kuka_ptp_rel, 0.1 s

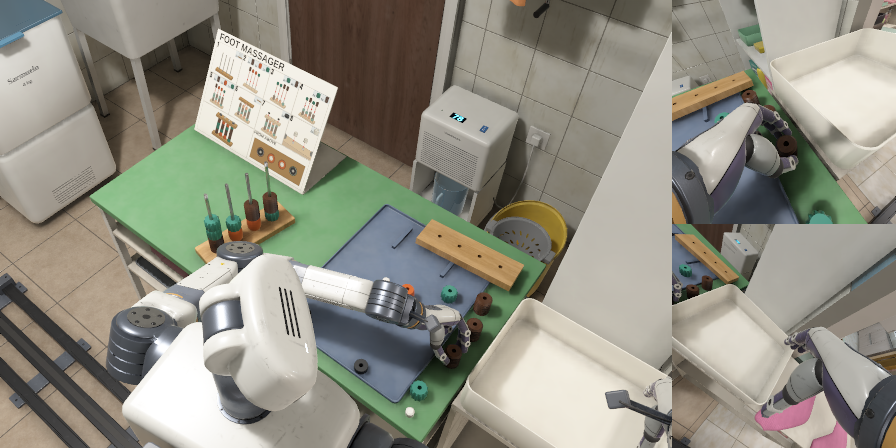R joints -33 69 76 117 86 -97 7, 354 -518 272, 0 0 -100, 100 0 0, 96, tips 15 -12 123, 21 106 124, 4 106 125, -13 107 122, -28 104 102. L joints 59 10 -79 100 36 -60 78, 462 -193 43, -19 -46 -87, -93 37 0, 31, tips 15 -23 125, 24 -68 126, 6 -69 125, -10 -40 66, -21 -39 59. Torso joints 672. Base. Camera -203 -269 1186, 57 31 -76, 48 -88 0

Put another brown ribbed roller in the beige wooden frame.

L: PTP_REL {A1 0.10, A2 0.01, A3 0.05, A4 0.08, A5 0.09, A6 -0.10, A7 0.02}
L: GRIP(14.6)
L: SET_thumb({thumb_x 0.4, thumb_y -5.7, thumb_z -1.5})
L: SET_index({index_x -0.5, index_y 2.7, index_z -1.0})
L: SET_middle({middle_x -0.4, middle_y 2.0, middle_z -1.2})
L: SET_ring({ring_x 0.0, ring_y -0.2, ring_z -1.9})
L: SET_little({little_x -0.2, little_y 0.0, little_z -2.2})
